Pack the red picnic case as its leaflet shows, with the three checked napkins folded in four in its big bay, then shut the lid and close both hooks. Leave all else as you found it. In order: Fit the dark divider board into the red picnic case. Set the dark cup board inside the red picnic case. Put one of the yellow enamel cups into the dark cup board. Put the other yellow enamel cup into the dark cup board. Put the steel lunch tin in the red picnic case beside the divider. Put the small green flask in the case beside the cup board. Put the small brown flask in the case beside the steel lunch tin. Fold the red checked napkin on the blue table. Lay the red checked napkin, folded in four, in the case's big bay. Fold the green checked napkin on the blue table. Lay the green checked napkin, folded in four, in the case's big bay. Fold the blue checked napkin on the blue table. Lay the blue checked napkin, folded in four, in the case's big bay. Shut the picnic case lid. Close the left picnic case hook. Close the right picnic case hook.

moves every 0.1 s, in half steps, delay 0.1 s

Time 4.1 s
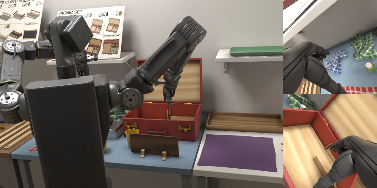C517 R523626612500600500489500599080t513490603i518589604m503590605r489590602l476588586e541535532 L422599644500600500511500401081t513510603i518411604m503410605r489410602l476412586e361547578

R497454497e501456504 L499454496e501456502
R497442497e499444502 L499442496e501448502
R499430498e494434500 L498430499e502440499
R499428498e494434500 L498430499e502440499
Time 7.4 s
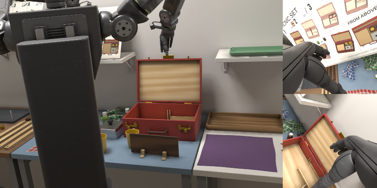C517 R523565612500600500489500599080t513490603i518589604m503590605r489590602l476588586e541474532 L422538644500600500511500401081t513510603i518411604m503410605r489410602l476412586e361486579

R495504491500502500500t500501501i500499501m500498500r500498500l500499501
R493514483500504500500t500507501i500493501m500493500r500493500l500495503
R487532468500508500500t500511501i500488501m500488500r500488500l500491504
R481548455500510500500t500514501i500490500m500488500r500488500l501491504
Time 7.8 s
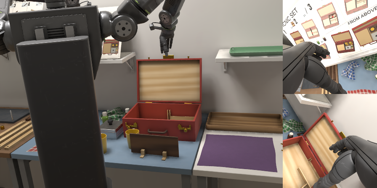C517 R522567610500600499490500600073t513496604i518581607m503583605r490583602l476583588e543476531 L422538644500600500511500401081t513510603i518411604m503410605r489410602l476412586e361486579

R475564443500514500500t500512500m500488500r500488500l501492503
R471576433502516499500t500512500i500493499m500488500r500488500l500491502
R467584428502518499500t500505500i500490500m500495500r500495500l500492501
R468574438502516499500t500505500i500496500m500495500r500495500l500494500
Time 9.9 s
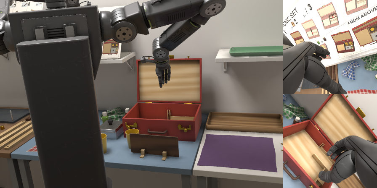C517 R515602593500600500511500599039t513514604i518565605m503566605r490566602l477567592e559514531 L422538644500600500511500401081t513510603i518411604m503410605r489410602l476412586e361486579

R474604445501516498500
R470592430499518498500
R466580416499518498500
R463566405500520500500
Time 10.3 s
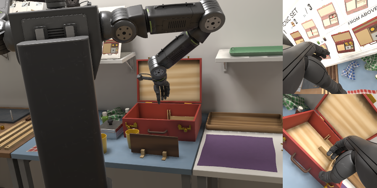C517 R511618585500600500519500598039t513514604i518565605m503566605r490566602l477567592e559527537 L422538644500600500511500401081t513510603i518411604m503410605r489410602l476412586e361486579

R458556397500520500500
R458544397500520500500
R462536403500518500500
R468528418500516500500
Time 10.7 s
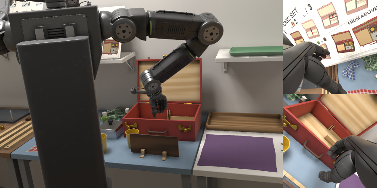C517 R505627570500600500530500595039t513514604i518565605m503566605r490566602l477567592e557538538 L422538644500600500511500401081t513510603i518411604m503410605r489410602l476412586e361486579

R476520436
R482514459500508500500
hold
R495502489
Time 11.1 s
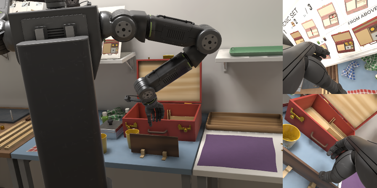C517 R502630560500600500536500593039t513514604i518565605m503566605r490566602l477567592e556545538 L422538644500600500511500401081t513510603i518411604m503410605r489410602l476412586e361486579

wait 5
R497498497
hold
hold
hold
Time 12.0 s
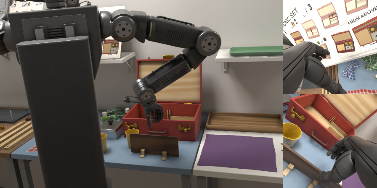C517 R501630559500600500536500593039t513514604i518565605m503566605r490566602l477567592e556545538 L422538644500600500511500401081t513510603i518411604m503410605r489410602l476412586e361486579

R497506497
R497514497
R499530498
R499544498
R500560500
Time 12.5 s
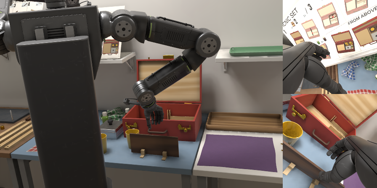C517 R501634559500600500536500593039t513514604i518565605m503566605r490566602l477567592e555547538 L422538644500600500511500401081t513510603i518411604m503410605r489410602l476412586e361486579

R500570500
R500570500
R500564500
R499550498500498500500
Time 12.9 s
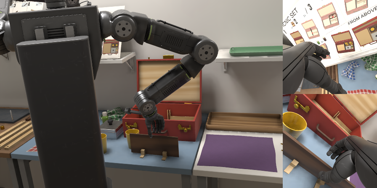C517 R502646560500600500536500593039t513514604i518565605m503566605r490566602l477567592e552554538 L422538644500600500511500401081t513510603i518411604m503410605r489410602l476412586e361486579

R499536498
R499520498
hold
hold
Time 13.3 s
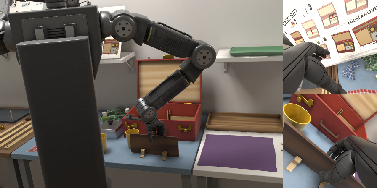C517 R502649560500600500535500594039t513514604i518565605m503566605r490566602l477567592e551557538 L422538644500600500511500401081t513510603i518411604m503410605r489410602l476412586e361486579

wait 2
Rt500505500i500495500m500495500r500495500l500495500
hold
Ri500495500m500495500r500495500l500495500
Rt500504500i500495500m500495500r500495500l500495500
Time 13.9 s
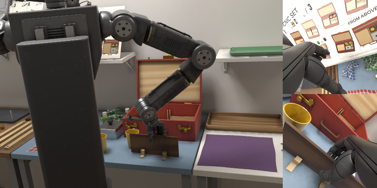C517 R502649560500600500535500594031t513517604i518561605m503561605r490562602l477563592e551557538 L422538644500600500511500401081t513510603i518411604m503410605r489410602l476412586e361486579

Ri500495500m500495500r500495500l500495500
Rt500503500i500495500m500495500r500495500l500495500
Rt500504500i500495500m500495500r500494500l500495500
Ri500495500m500495500r500494500l500495500
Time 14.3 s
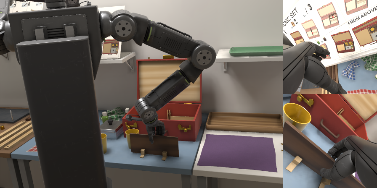C517 R502649560500600500535500594022t513521604i517555605m503555605r490556602l477557592e551557538 L422538644500600500511500401081t513510603i518411604m503410605r489410602l476412586e361486579

Rt500504500i500494500m500495500r500494500l500495500
Rt500504500i500494500m500495500r500494500l500495500
Rt500504500i500494500m500495500r500494500l500495500
Rt500504500i500494500m500495500r500494500l500495500
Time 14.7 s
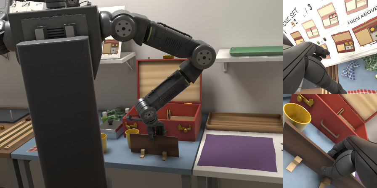C517 R502649560500600500535500594011t513525604i518548606m503549605r490548603l477551592e551557538 L422538644500600500511500401081t513510603i518411604m503410605r489410602l476412586e361486579

Rt500504500i500494500m500495500r500495500l500495500
Rt500505500m500495500l500495500
Rt500508498i500494498m500498499r500495499l501495500
Rt503526488i499486493m500494496r501496498l501495500
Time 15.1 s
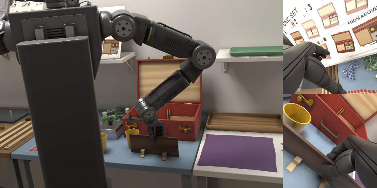C517 R502649560500600500535500594003t513528605i518543606m503544606r489543603l476545592e551557538 L422538644500600500511500401081t513510603i518411604m503410605r489410602l476412586e361486579

Rt506540475i498479488m501490494r501494497
Rt507543469i498476485m501490493r501493497
Rt507543470i499473484m501488494r501494497l500499500
Rt505540472i498470482m500487493
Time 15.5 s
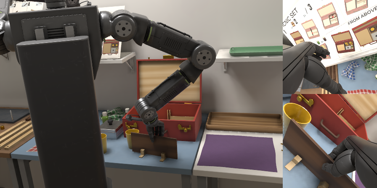C517 R502649560500600500535500594000t515532603i517545606m504543604r489541602l477541592e551557538 L422538644500600500511500401081t513510603i518411604m503410605r489410602l476412586e361486579

Rm501487493
Ri497469481r501496498
hold
hold
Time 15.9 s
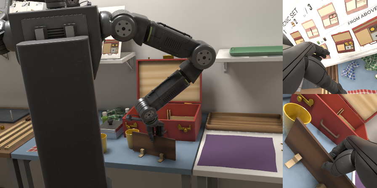C517 R502649560500600500535500594000t515532603i517545606m503542605r490540601l477540592e551557538 L422538644500600500511500401081t513510603i518411604m503410605r489410602l476412586e361486579

hold
Re501502483
Re501504468
Re502506456
Re503506451
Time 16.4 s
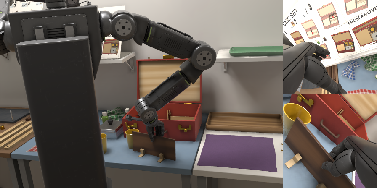C517 R502649560500600500535500594000t515532603i517545606m503542605r490540601l477540592e551558534 L422538644500600500511500401081t513510603i518411604m503410605r489410602l476412586e361486579

Re500508450
Rt503540472e499506452
R499498498500496500500
R499498498500490500500
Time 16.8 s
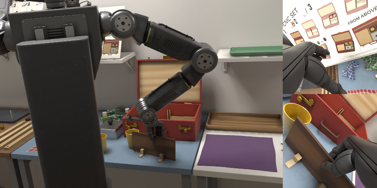C517 R502649560500600500535500594000t515532603i517545606m503542605r490540601l477540592e551558527 L422538644500600500511500401081t513510603i518411604m503410605r489410602l476412586e361486579

R500496500500482500500
R500494500500474500500
R499488502500468500500
R498472501500466500500t502540472i497468481r500498499
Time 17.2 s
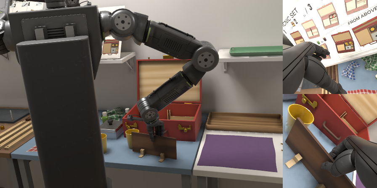C517 R502649560500600499524500597000t515532603i517545606m503542605r490539601l477540592e553556528 L422538644500600500511500401081t513510603i518411604m503410605r489410602l476412586e361486579

R498442501500474500500
R500420500500480500500
R501414502500478500500
R501426504500470500500
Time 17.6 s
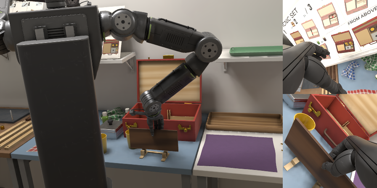C517 R502639561500600499511501599000t515532604i517544606m503542605r489540601l477540592e556546531 L422538644500600500511500401081t513510603i518411604m503410605r489410602l476412586e361486579

R502444506500462500500
R502460506500458500500
R504468507500456500500
R504474507500456500500
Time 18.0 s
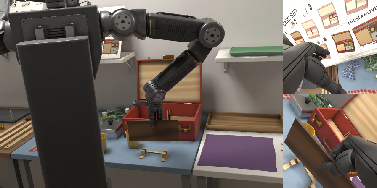C517 R503632562500600499490501600000t515532604i517544606m503542605r489540602l477540592e558535534 L422538644500600500511500401081t513510603i518411604m503410605r489410602l476412586e361486579

R504474507500456500500t501540472r501497499
R504474507500458500500
R504474507500458500500
R504474507500456500500
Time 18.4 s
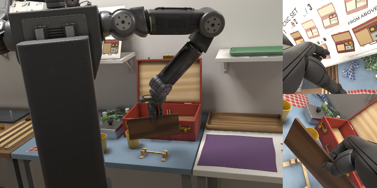C517 R503628563501600500468501595000t514532604i517544606m503542605r490540602l477540592e559526537 L422538644500600500511500401081t513510603i518411604m503410605r489410602l476412586e361486579

R504476507500456500500
R505476509500456500500
R504476513500456500500
R505476519501456502500
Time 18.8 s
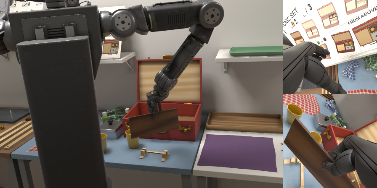C517 R504624565501600500446501584000t514532604i517544606m503542605r490540602l477540592e558518539 L422538644500600500511500401081t513510603i518411604m503410605r489410602l476412586e361486579

R505476526501456502500
R507478533500458500500
R511482547500458500500
R513484561500458500500
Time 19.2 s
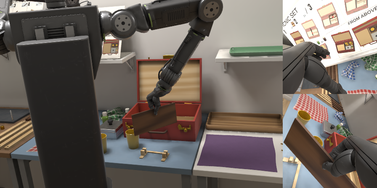C517 R505621570500600500428500570000t514532604i517544606m503542605r490540602l477540592e557513540 L422538644500600500511500401081t513510603i518411604m503410605r489410602l476412586e361486579

R519488580500460500500
R520492594499462498500t500540473i496468480
R523494602499464498500
R521494604500464500500
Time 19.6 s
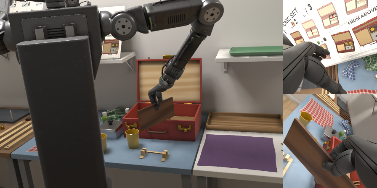C517 R509620584500600499415501553000t514531604i518544606m503542605r490540602l477540592e558518538 L422538644500600500511500401081t513510603i518411604m503410605r489410602l476412586e361486579

R520494607500466500500
R520494607502466499500
R520494607502466499500
R520494607502466499500
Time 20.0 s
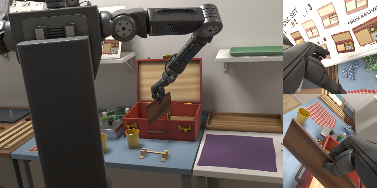C517 R512620601500600500407500536000t514531604i518544606m503542605r490541602l477540592e558531540 L422538644500600500511500401081t513510603i518411604m503410605r489410602l476412586e361486579

R522496606500464500500e468602555
R519496603500466500500
R517496595500468500500
R513494582500472500500
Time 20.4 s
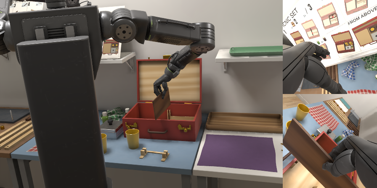C517 R516620617500600500402500519000t513531604i518544606m503542605r490541602l477540592e553546549 L422538644500600500511500401081t513510603i518411604m503410605r489410602l476412586e361486578

R509494560499480498500
R505496540501486498500
hold
hold
